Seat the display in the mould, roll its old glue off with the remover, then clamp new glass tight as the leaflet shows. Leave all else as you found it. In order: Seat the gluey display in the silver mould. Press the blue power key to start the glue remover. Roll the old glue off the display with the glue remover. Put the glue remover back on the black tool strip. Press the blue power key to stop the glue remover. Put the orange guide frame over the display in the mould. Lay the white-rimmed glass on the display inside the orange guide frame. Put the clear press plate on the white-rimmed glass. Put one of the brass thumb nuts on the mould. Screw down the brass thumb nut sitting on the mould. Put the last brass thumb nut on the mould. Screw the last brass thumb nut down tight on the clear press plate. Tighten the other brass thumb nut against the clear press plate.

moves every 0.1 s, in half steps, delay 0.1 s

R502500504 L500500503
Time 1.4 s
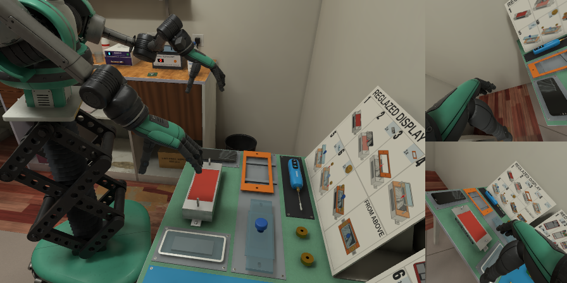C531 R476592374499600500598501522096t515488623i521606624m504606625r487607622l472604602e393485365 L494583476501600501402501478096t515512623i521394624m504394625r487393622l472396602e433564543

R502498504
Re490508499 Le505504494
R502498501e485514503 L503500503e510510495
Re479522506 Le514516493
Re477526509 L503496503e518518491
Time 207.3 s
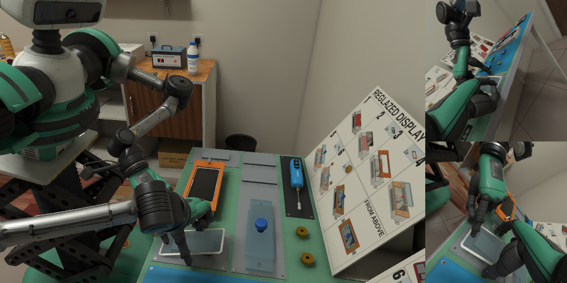C531 R489624351523597498515499599080t515499625i523594625m506594626r490540566l479539560e400568303 L469631368527595488443526578000t533422595i529389621m505460564r490462559l478462554e470586474

Rt500510500m500495500
Rt500502500i500496500m500495500 Li500504501
hold
Rt500497500i500497500
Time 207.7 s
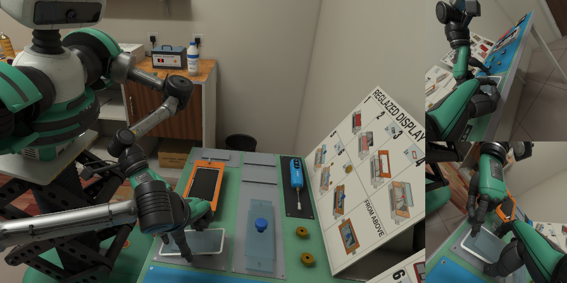C531 R489624351523597498515499599067t515505625i523587626m506587626r490540566l479539560e400568303 L469631368527595488443526578000t533422595i529390621m505460564r490462559l478462554e470586474

Rt500501500i500501500m500499500r500500499l500500499
Rt500504500i501500500m500498500r500500497l500500497
hold
Rt500504500i500499500r500500497l501500497
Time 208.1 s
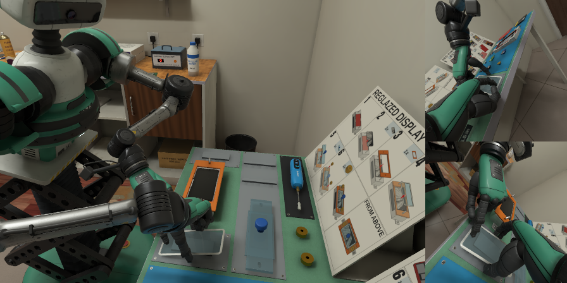C531 R489624351523597498515499599066t515506625i524587626m506586626r490540564l478539558e400568303 L469631368527595488443526578000t533422595i529390621m505460564r490462559l478462554e470586474

Rm500497499r500500497
Rl500501498
Ri500498500r500501498
Rt500503500i500499500m500498500
Rt500501500m500499500r500500501l501499500 Li500504502
Rt500499500i500501500m500501500
Rl500499501
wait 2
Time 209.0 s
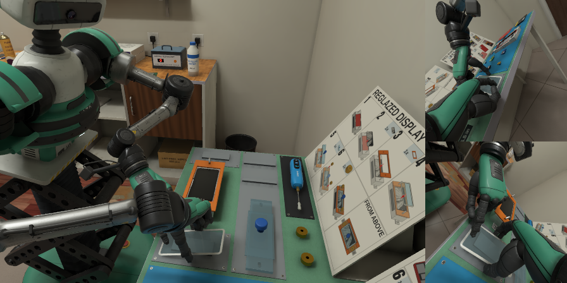C531 R489624351523597498515499599068t515505625i524587626m506587625r490540562l478539556e400568303 L469631368527595488443526578000t533422595i529390622m505460564r490462559l478462554e470586474

Rt500501500i500499500m500498500r500500504l501500504 L502502501
R500502500t500503500i500497500
hold
Rt500501500i500501500m500499500 Li500503501
Rt500504500i500499500m500497500r500500498l500500498
Rr500500497
Rr500500497l500500497
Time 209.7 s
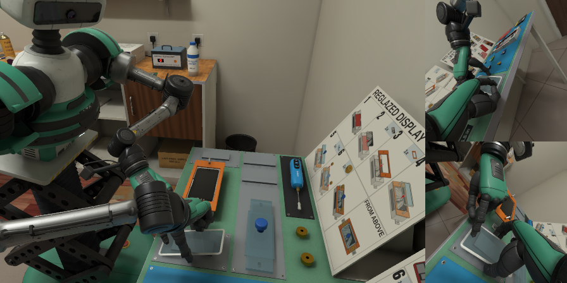C531 R489625351523597498515499599066t515506625i524587626m506586625r490540565l479539559e400568303 L470631368527595488443526578000t533422595i529390622m505460564r490462559l478462554e471586474

Rt500504500i500498500m500497500r500500497
Rl500501498
Rr500501498l500501498 L500496500
L500484500i499504500
L500464500
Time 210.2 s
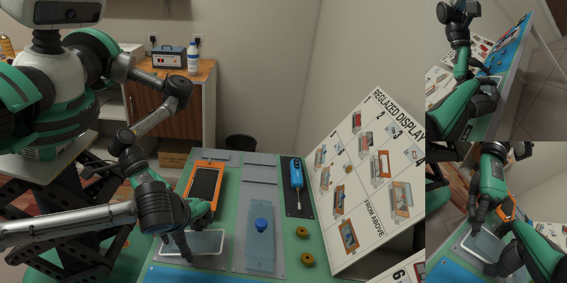C531 R489625351523597498515499599065t515506625i524586626m506586625r490541561l478540555e400568303 L470630369527595488443526578000t533422595i529391622m505460564r490462559l478462554e471586474

L500444500i500500499
L500424503i500497500e511464496
L500406506i500498500e514454499
R500496500 L508404522502500501500i500498500e515454516
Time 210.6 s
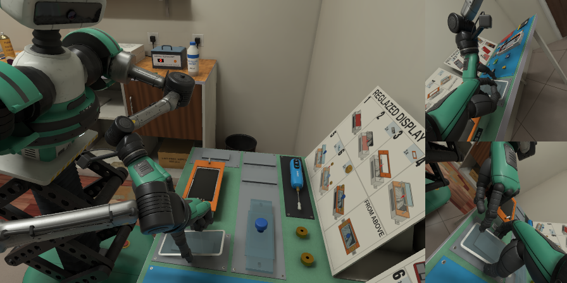C531 R489625351523597498515499599065t515506625i524586626m506586625r490541561l478540555e400568303 L470618369527596488443526578000t533422595i529392622m505460564r490462559l478462554e473579474

R500490500e501490498 L520420551503500505500e514464546
R500478500 L531446578504500508500e511474580
R500464503 L538470598504500508500
R499450502 L539488606504500508500
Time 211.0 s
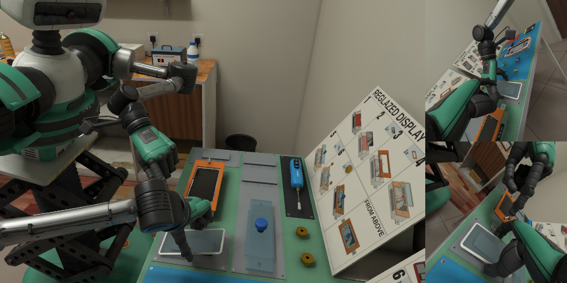C531 R489622351523597498515499599065t515506625i524586626m506586625r490541561l478540555e399566303 L474604380524597490443522579000t533422595i529390621m505460564r490462559l478462554e475574488

R499434502 L540494607505500510500
R499426507500508500500 L540496605505502510500e474490614
R502426520500520500500 L540496605505502510500e467484611
R503444531500530500500 L541494606505500510500e458484606
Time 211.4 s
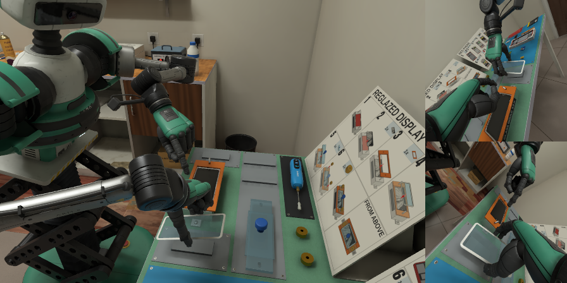C531 R489609352523597497518499598065t515506625i524586626m506586625r490541561l478540555e399563302 L481602401518598492442517580000t533422595i529390621m505460564r490462559l478462554e470572511

R503470539502536501500 L540494607505500510500e450484599
R504492542502540501500 L541494606505500510500e444482594
R504502542502540501500 L541496606505500510500
R505498544500542500500 L540496605505500510500
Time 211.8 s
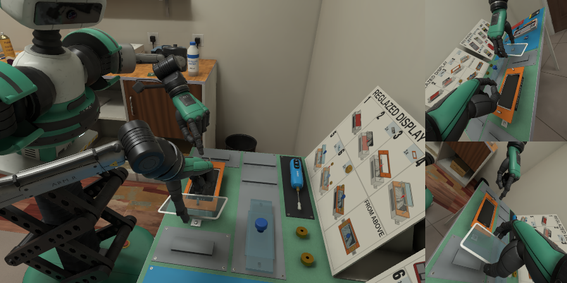C531 R490604359521597491542499591065t515506625i524586626m506586625r490541561l478540555e399562302 L489601423512599495441511580000t533422595i529390621m505460564r490462559l478462554e459569530

R505498544500542500500 L539496606505500510500
R505498544501542498500 L540494605505502510500
R504500542501542498500 L540494602505502510500
R504500542500542500500 L534496589505500507500
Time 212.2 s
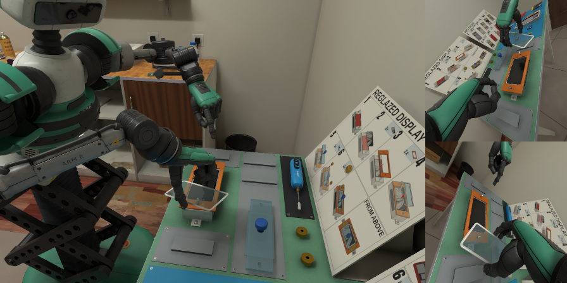C531 R491604368518597486566499575065t515506625i524586626m506586625r490541561l478540555e404563303 L497600444505600498441505581000t533422595i529390621m505460564r490462559l478462554e446567543

R505500541502542501500 L529498574505500507500
R506498542502542501500 L522498558
R505500544501542498500 L516498540502500504500
R505498544501540498500 L509498523
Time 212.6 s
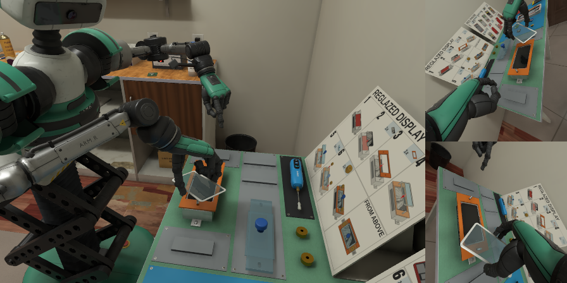C531 R492604376513597482585499553065t515506625i524586626m506586625r490541561l478540555e414564307 L502600458502600500441501581000t533422595i529390621m505460564r490462559l478462554e440565547

R504500542500540500500e565498532 L504498511502500501500
R505500541502542501500
R505500541500542500500
R504500542500542500500
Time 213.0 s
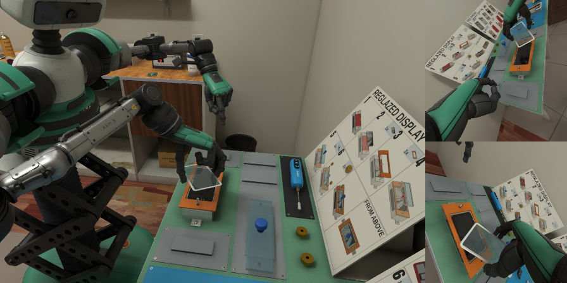C531 R493604384507598479596498526065t515506625i524586626m506586625r490541561l478540555e427564314 L503599461501600501441500581000t533422595i529390621m505460564r490462559l478462554e440565547

R505498544500540500500
R505500541500540500500
R503504537500536500500
R504516529500530500500e542502543
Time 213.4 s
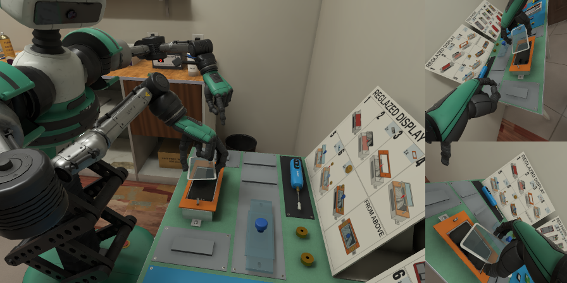C531 R494604392501598478600499498065t515506625i524586626m506586625r490541561l478540555e440565324 L503600461501600501441500581000t533422595i529390621m505460564r490462559l478462554e440565547

R503534521500520500500
R502544513500512500500
R499540504
R499526502500502500500
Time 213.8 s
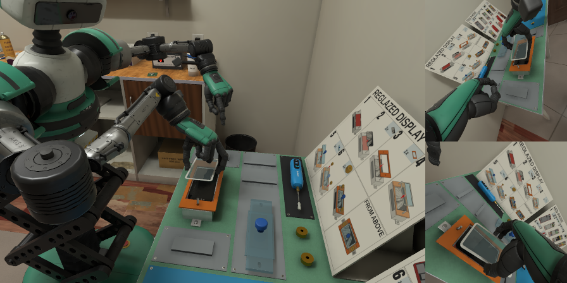C531 R494611396498598478599499485065t515506625i524586626m506586625r490541561l478540555e444568329 L503600461501600501441500581000t533422595i529390621m505460564r490462559l478462554e440565547

hold
hold
hold
hold
hold
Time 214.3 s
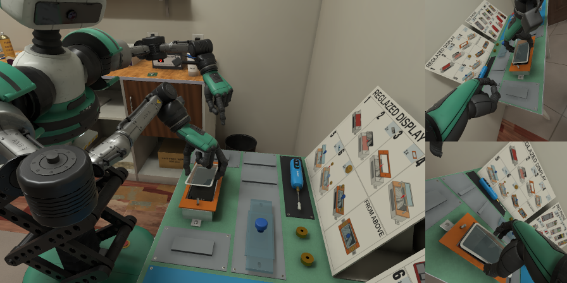C531 R494613396498598478599499485065t515506625i524586626m506586625r490541561l478540555e444568329 L503599461501600501441500581000t533422595i529390621m505460564r490462559l478462554e440565547

R501502498
R503506500
R504510498500498503500
R506510500
R504508498
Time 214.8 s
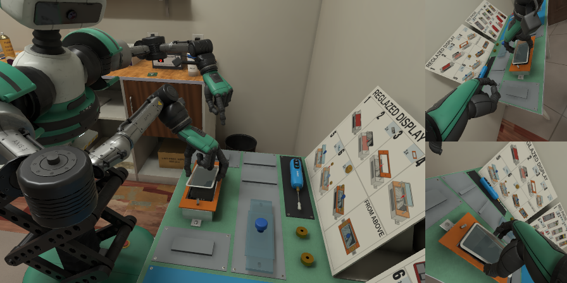C531 R495615396497597478599500486065t515506625i524586626m506586625r490541561l478540555e443569329 L503600461501600501441500581000t533422595i529390621m505460564r490462559l478462554e440565547

R500506500
R499504502
R499504502
R500504500
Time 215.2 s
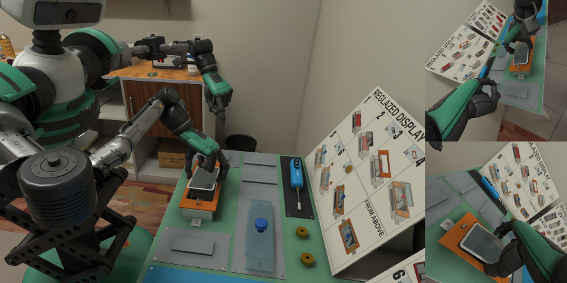C531 R495616396497598478599500486065t515506625i524586626m506586625r490541561l478540555e443570329 L503599461501600501441500581000t533422595i529390621m505460564r490462559l478462554e440565547

R500504500
R500504500
hold
hold
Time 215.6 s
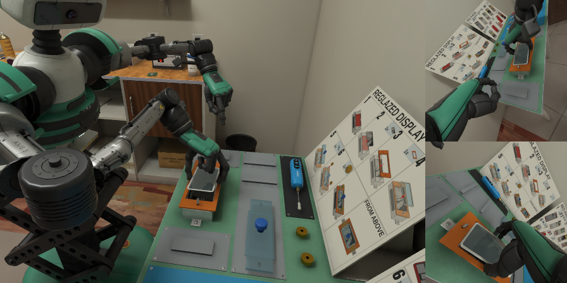C531 R495617396497598478599500486066t515505625i524587626m506586626r490541561l478540555e443570329 L503599461501600501441500581000t533422595i529390621m505460564r490462559l478462554e440565547

hold
Rt500502500i500499500m500498500
Rt499500500i500500501m500499500
Rt500499500i500501500m500501500
Rt500498500i500502500m500502500
Rt500498500i500503499m500503500
Rt500497500i500503500m500503500
Rt500494500i500507500m500508500r500500502l500500502
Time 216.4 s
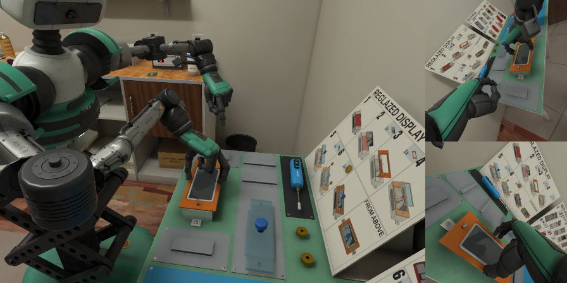C531 R495617396497598478599500486071t515503625i524589625m506589626r490541561l478540555e443570329 L503599461501600501441500581000t533422595i529390621m505460564r490462559l478462554e440565547

hold
Rr500500503
Rl500500502
Rr500500502
Rr500500502
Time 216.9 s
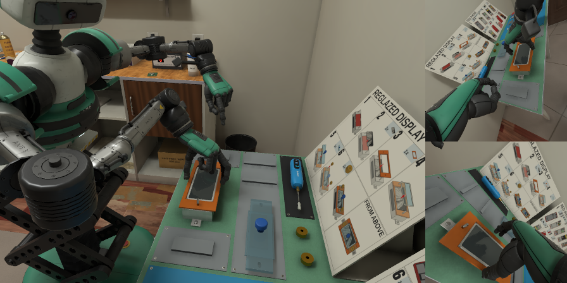C531 R495617396497598478599500486083t515498625i524595626m506596626r490541565l478540558e443570329 L503599461501600501441500581000t533422595i529390621m505460564r490462559l478462554e440565547

Rl500500501
Rr500499501
Rl501499501
R498496499t500502500i500499500m500498500l501499501
R500478497500498500500t500508500i500493500m500492500
R506458492t500511500i500489500m500488500
R521446476504494501500t500511500i500490500m500488500
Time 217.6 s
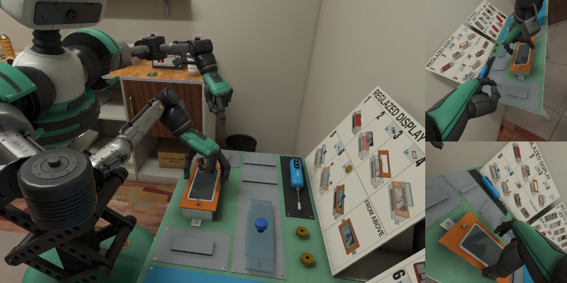C531 R495614396497598478599500487073t515503625i524591626m506590626r490540566l479539560e443569329 L503600461501600501441500581000t533422595i529390621m505460564r490462559l478462554e440565547

R537450456507490501500t500510500i500490500m500489500e473474464
R557466430511486499500t500508500i500496500m500495500e456480450 Le499494502
R571486416513482500500t500503500i500496500m500496500
R578496408516480500500t500502500i500497500
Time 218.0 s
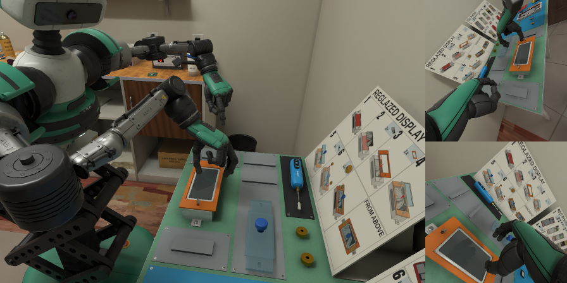C531 R504606386498599483600501494050t515514625i524580626m506579626r490540566l479539560e436565320 L503600461501600501441500581000t533422595i529390621m505460564r490462559l478462554e440564547

R578500408516480500500m500497499
R576498410516482500500t500504499i500497499m500497499r500501498l500500498
R571500416514482499500t500501500i500499500m500500499r499500500l500499500
R561508428513484498500m500502500r500500501l500500501 L500500500
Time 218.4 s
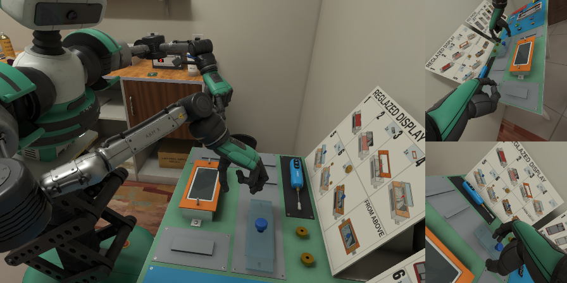C531 R519606368499600493600502508044t515517624i524576625m506575625r490540565l479539559e430567316 L503599461501600501441500581000t533422595i529390621m505460564r490462559l478462554e440564547

R545516447510488498500i500501500l500500501
R527524468506494500500e497506500
R512524486e500502500
R501518498
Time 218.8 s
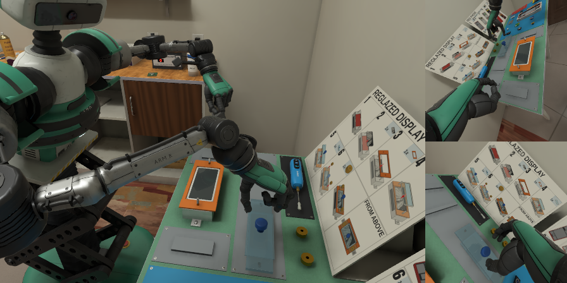C531 R528609359499600499599501515047t515516625i524577625m506578625r490540566l479539560e429568315 L503600461501600501441500581000t533422595i529390621m505460564r490462559l478462554e440564547

hold
hold
R500498500
hold
hold
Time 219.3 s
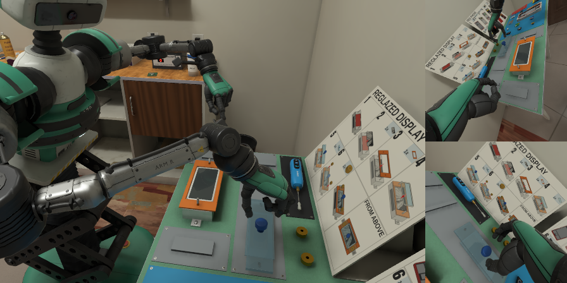C531 R528611359500600499599501515047t515516625i524577625m506578625r490540566l479539560e429568315 L503600461501600501441500581000t533422595i529390621m505460564r490462559l478462554e440564547

R500510500
R500522500
R498536499502500501500
R498540499
R498532499
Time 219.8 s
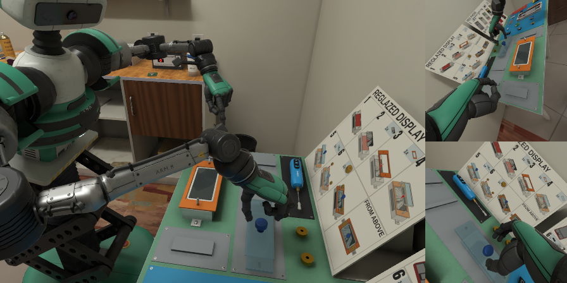C531 R527616359499600500599501515047t515516625i524577625m506578625r490540566l479539560e429570315 L503600461501600501441500581000t533422595i529390621m505460564r490462559l478462554e440564547

R500520500
R500508500
hold
hold
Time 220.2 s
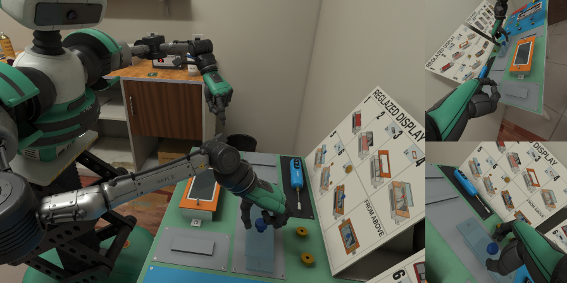C531 R527620359499600500599501515047t515516625i524577625m506578625r490540566l479539560e429571316 L503600461501600501441500581000t533422595i529390621m505460564r490462559l478462554e440564547

Rt500504500i500497500m500498500
Rt500506500i500495500m500496500
Rt500506500i500495500m500496500
Rt500505500i500495500m500496501
Rt500505500i500495500m500496501
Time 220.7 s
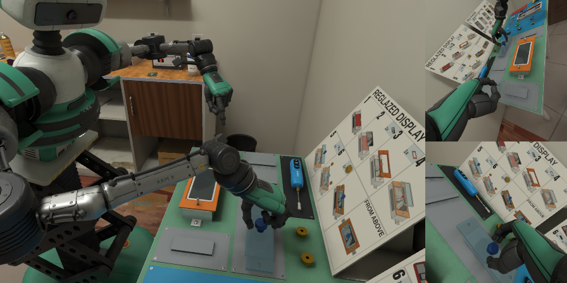C531 R527620359499600500599501515035t515522625i524572625m506573625r490540566l479539560e429571316 L503600461501600501441500581000t533422595i529390621m505460564r490462559l478462554e440564547

Rt500505500i500495500m500495500
Rt500505500i500495500m500494500
Rt500505500i500495500m500494500
Rt500501500i500495500m500495500
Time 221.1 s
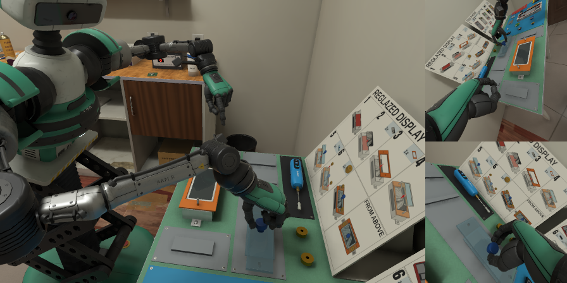C531 R527620359499600500599501515024t515527625i524566625m506566626r490540566l479539560e429571316 L503600461501600501441500581000t533422595i529390621m505460564r490462559l478462554e440564547

R500500500i500499500m500494500
Rm500494500
Rt500503499i500498499m500499499
Rt501509498i499496499m500498498r500500499l500500499
Rt501514497i499494499m500496498r500500497l501500497
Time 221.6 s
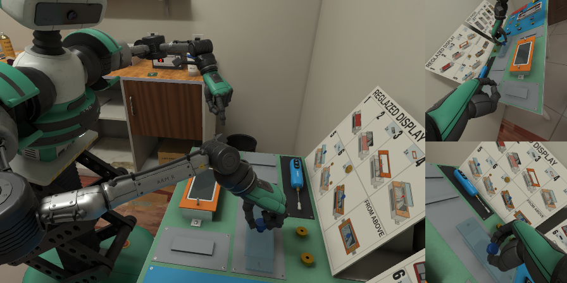C531 R527620359499600500599501515022t515527625i524564625m506563625r490540566l479539559e429571316 L503600461501600501441500581000t533422595i529390621m505460564r490462559l478462554e440564547

hold
Rt501511497r500500497l501501497
Rm499495498r500500497l501500497
Ri499494498l500500498
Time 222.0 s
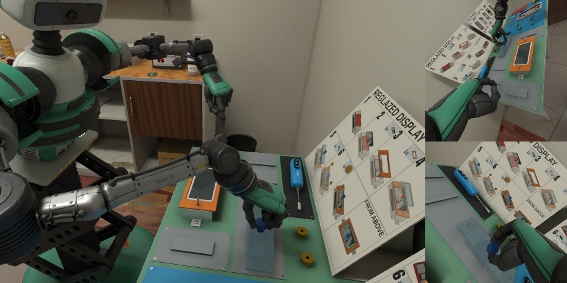C531 R527620359499600500599501515020t515528624i524564626m506563625r491540561l479539555e429571316 L503600461501600501441500581000t533422595i529390621m505460564r490462559l478462554e440564547

Rr500500497l500500498
hold
R500496500r500500497l500501498
R500488500
R500472500
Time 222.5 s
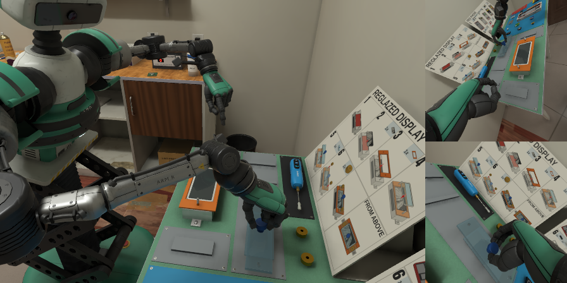C531 R527619359499600500599501515020t515528624i524563625m506562625r491540558l479540553e429571316 L503600461501600501441500581000t533422595i529390621m505460564r490462559l478462554e440564547

R499454502r499501499l500501499
R493438505
R484428515t501512497i499494498l500501499
R469436534t501514496i499493498m500495498r500501499l500501499e497472495
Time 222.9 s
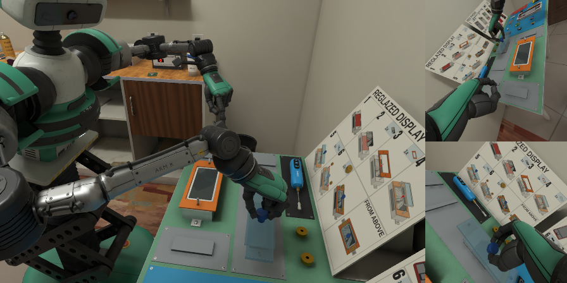C531 R526609360499600500599501515020t515528624i524563625m506562625r490541557l478541552e429568315 L503600461501600501441500581000t533422595i529390621m505460564r490462559l478462554e440564547

R452458556500498500500t501515496i499492498m500494498
R438480570r500502499
R433494577m500494497
R433498577
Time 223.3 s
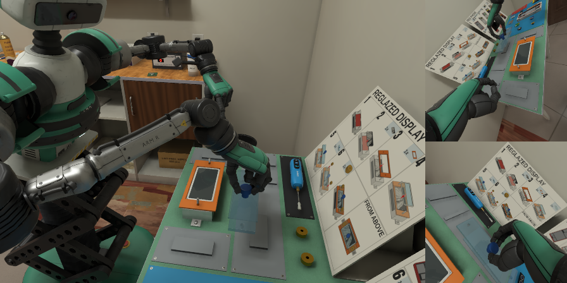C531 R515603373500600500599500515020t515528624i524563626m506562625r490542556l478542551e427566314 L503600461501600501441500581000t533422595i529390621m505460564r490462559l478462554e440564547

R433500577
R434500575500498500500
R435498573
R443500564502498501500e514496509
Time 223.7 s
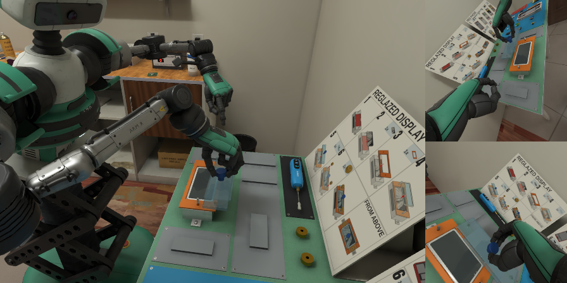C531 R502603388500600500599500516020t515528624i524563625m506562625r490543556l478542551e429566315 L503600461501600501441500581000t533422595i529390621m505460564r490462559l478462554e440564547

R452504554
R466510537
R482516521
R494516508
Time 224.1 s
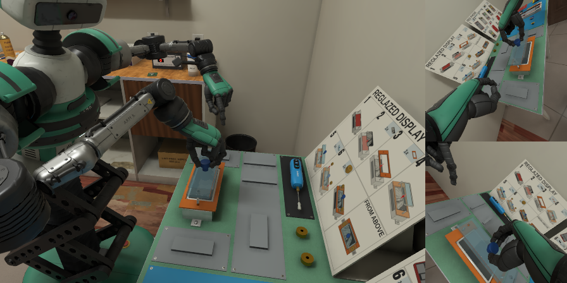C531 R495605396500600500599500516020t515528624i524563625m506562625r490543556l478542551e431567316 L503600461501600501441500581000t533422595i529390621m505460564r490462559l478462554e440564547

hold
hold
R500498500
hold
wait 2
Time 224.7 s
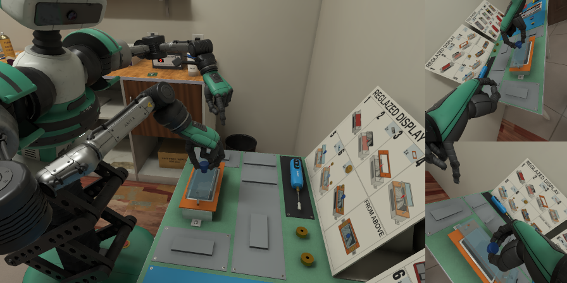C531 R495606396499600500599501517020t515528624i524563625m506562625r490543556l478542551e431567316 L503600461501600501441500581000t533422595i529390621m505460564r490462559l478462554e440564547

R500500500502500501500
R500502497504500501500
R500504497504500501500
R500506497
R500506500502498501500
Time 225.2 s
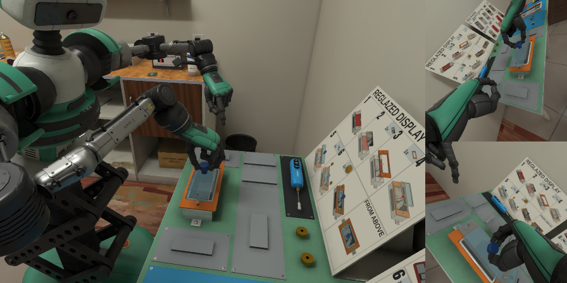C531 R495607396499600502599501517020t515528624i524563625m506562625r490543556l478542551e430568316 L503600461501600501441500581000t533422595i529390621m505460564r490462559l478462554e440564547

R500508500
R500508500
R500508500
R500508500
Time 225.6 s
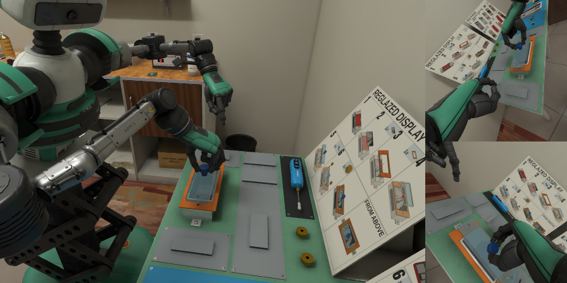C531 R495609396498600503598501517020t515528624i524563626m506562625r490543556l478542551e430569316 L503600461501600501441500581000t533422595i529390621m505460564r490462559l478462554e440564547

R499508502i498491497m500495498
R499508502
R499504502
hold
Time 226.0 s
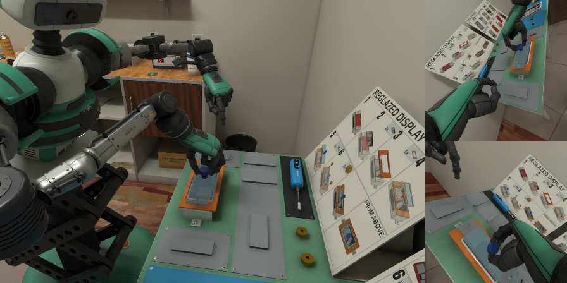C531 R495611396498600503598501517020t515528624i523563625m506562625r490543556l478542551e430570316 L503600461501600501441500581000t533422595i529390621m505460564r490462559l478462554e440564547

hold
hold
hold
R500500500
hold
